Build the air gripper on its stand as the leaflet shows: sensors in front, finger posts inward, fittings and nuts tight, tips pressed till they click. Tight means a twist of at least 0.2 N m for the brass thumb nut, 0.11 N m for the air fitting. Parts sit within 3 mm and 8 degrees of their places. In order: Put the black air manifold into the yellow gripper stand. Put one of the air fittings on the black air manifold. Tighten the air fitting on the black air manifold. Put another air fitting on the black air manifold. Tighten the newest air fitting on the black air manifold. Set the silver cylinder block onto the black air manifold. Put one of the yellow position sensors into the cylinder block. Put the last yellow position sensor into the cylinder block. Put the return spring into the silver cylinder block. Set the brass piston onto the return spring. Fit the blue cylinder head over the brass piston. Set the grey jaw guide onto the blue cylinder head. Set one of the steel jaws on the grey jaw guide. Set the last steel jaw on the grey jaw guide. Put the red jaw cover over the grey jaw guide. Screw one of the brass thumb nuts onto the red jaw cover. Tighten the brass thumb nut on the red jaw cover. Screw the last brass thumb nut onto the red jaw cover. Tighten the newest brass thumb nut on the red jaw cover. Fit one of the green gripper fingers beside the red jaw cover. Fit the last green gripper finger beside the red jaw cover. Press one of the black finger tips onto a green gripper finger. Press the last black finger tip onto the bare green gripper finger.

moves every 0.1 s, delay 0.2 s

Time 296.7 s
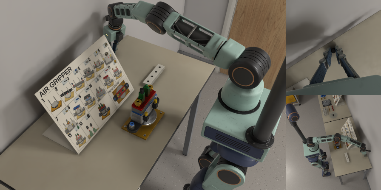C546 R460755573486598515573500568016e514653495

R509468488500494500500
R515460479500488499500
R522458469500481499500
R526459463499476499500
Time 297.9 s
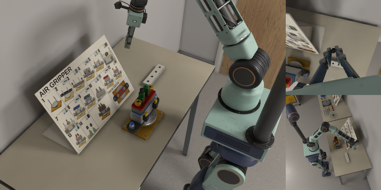C546 R484712536479598500498499600016e537594473

R518479443499463498500
R517482442499463498500
R515485441499464499500
R514487440499465499500
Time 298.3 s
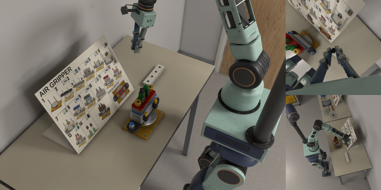C546 R493701512482598489447499585016e550583463

R513491440499467499500
R512496443499471499500
R509501447499476499500
R506506458499482499500
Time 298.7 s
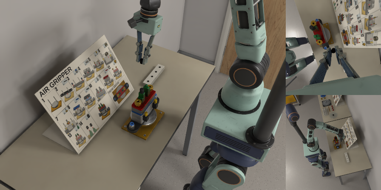C546 R499696486490598482412500547016e561577453

R504510471499488500500
R502512483499493500500
R501512493
R500509499
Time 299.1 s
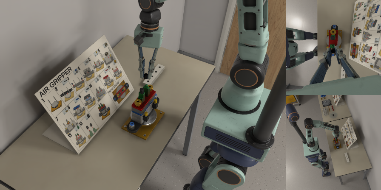C546 R502698467496598480402501520016e565575448

R500504501
hold
hold
hold
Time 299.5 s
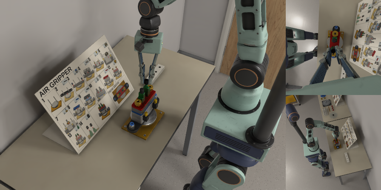C546 R502702466497598479402501518016e563576448

R500502500
R500504499
R500504499
R500504500
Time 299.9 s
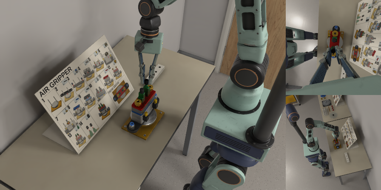C546 R502702466497598479402501518016e563576449

R500504500
R500504500
R500504500
R500505501
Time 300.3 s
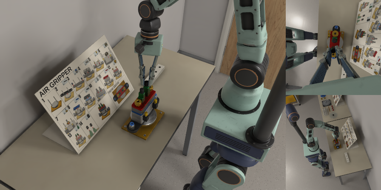C546 R502704466497598479402501518016e562576449

hold
hold
hold
R500504500
R500505500
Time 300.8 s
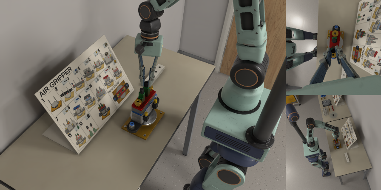C546 R502705466497598479402501518016e561576450

R501506500
R501507501
R500508501
R500509500
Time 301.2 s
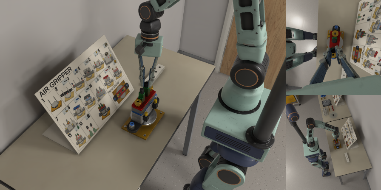C546 R502705466497598479402500518016e561576450

hold
hold
R500503501
R500501501
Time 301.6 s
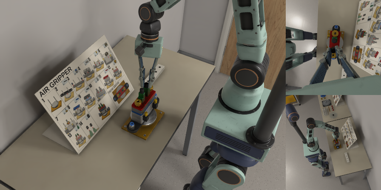C546 R502706466497598479402500518016e560577450

R500500501
hold
hold
R500500500500500500510
R500500500500500500507
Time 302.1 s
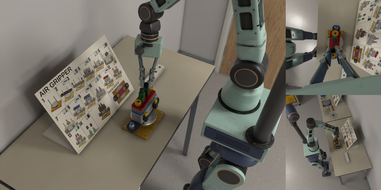C546 R502706466497598479402501518016e560577450

hold
hold
R500494500
R500484500
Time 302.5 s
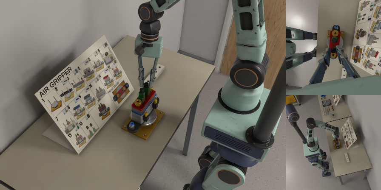C546 R502706466497598479402501518023e560577450

R504471506502500500500
R509460517504500500500
R515457530505500499540
R519462541506500498540
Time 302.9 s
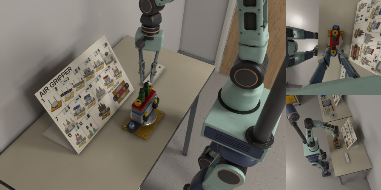C546 R503697468497598481402500518023e565575448

R523474548508500498540
R525490551509500498540
R522501546508500498540
R517507536507500498540
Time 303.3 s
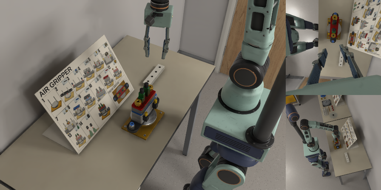C546 R512683486498600491402500518057e576573444

R511507522505500498540
R505504509502500499540
R501501502501500499531
hold
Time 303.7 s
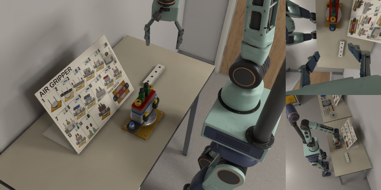C546 R519685499500600499402500518114e575573446

hold
hold
hold
hold
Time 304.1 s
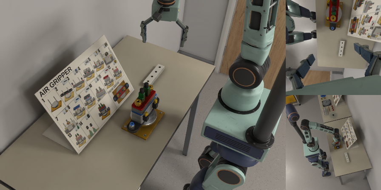C546 R519685499501600500402501518138e575573446

hold
hold
hold
hold
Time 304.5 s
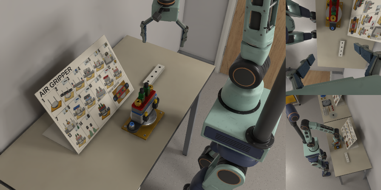C546 R519685499501600500402501518138e575573446

hold
hold
hold
hold
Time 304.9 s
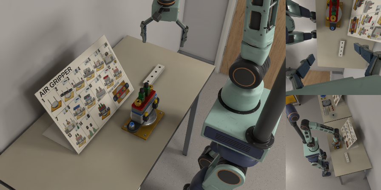C546 R519685499501600500402501518138e575573446

done
